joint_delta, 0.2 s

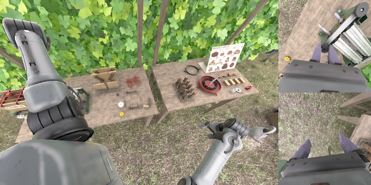R joints 39 -7 -8 63 -2 -102 12, 628 -132 223, 0 0 -100, 0 100 0, 94. L joints -7 108 -110 108 27 2 93, -92 604 170, 0 0 -100, -15 99 0, 25. Torso joints 638. Base. Head 57 60. Camera 196 56 904, 27 42 -87, 84 -54 0

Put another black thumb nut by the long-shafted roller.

L500498500500501497500475 B500500500 E500500
